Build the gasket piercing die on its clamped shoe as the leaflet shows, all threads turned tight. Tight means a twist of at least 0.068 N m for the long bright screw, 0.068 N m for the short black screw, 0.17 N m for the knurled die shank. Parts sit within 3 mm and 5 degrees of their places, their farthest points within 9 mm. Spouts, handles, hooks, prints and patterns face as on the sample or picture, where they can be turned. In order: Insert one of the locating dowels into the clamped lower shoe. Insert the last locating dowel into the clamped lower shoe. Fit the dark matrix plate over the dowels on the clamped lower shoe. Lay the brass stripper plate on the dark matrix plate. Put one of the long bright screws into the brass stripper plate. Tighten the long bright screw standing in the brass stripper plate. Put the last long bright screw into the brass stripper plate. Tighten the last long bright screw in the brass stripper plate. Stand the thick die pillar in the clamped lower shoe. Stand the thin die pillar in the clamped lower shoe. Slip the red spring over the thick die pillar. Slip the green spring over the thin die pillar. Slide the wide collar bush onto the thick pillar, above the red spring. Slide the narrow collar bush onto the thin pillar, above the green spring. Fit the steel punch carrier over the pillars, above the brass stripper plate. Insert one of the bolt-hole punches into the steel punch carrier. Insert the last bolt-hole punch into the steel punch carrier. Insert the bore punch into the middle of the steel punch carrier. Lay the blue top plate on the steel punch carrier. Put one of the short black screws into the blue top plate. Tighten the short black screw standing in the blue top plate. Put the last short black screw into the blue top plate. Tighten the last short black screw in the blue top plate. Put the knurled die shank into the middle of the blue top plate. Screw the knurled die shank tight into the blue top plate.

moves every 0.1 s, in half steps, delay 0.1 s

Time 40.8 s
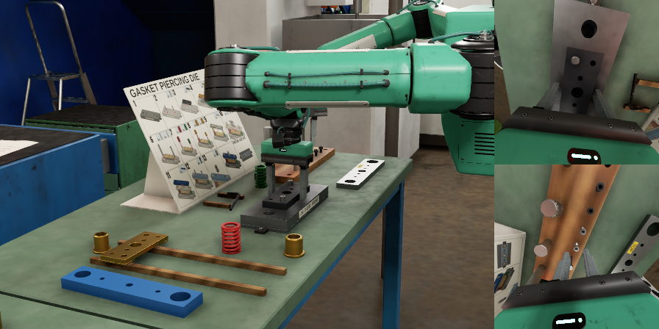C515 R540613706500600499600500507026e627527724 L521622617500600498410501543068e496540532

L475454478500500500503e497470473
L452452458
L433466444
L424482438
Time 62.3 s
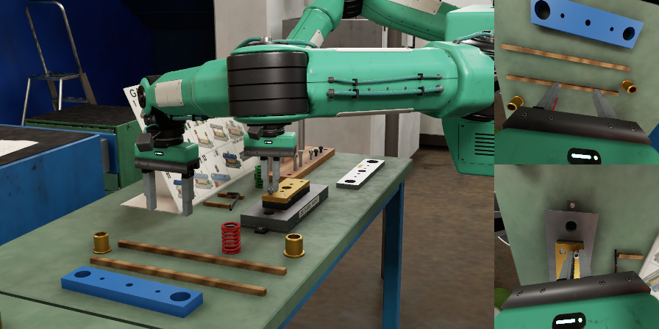C515 R512614606500600499402500520010e562508667 L463604542500600500410500543068e509532463

hold
hold
hold
R503498501500500500511
hold
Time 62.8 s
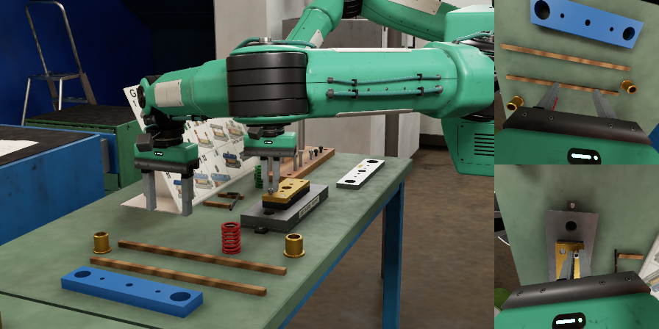C515 R512614606500600499402500520010e563507667 L463604542500600500410500543068e509532463

hold
hold
R503500501500496500500
R503502501500460500500
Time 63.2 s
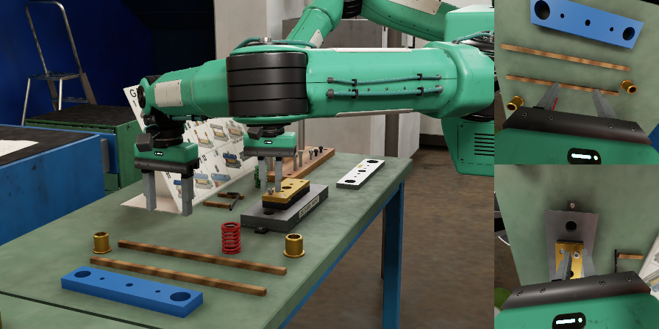C515 R512614606500600499402500520021e563507667 L463604542500600500410500543068e509532463

R504502502500414500500
R502502503500390500500
R501500502500384500500
R503498501500384500500
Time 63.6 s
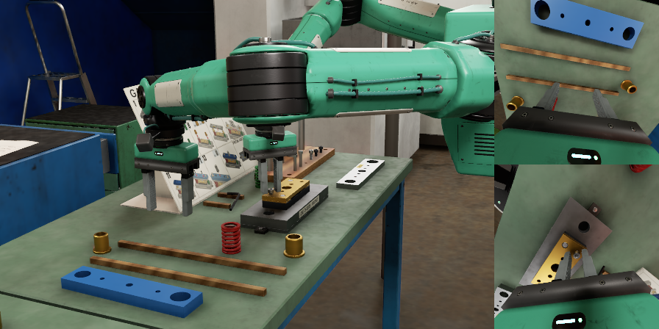C515 R512615606501600499411500455021e562512670 L463604542500600500410500543068e509532463

R503498501500386500500
R503498501500384500500e499522510
R503498501498382501500
R503498501500384500500
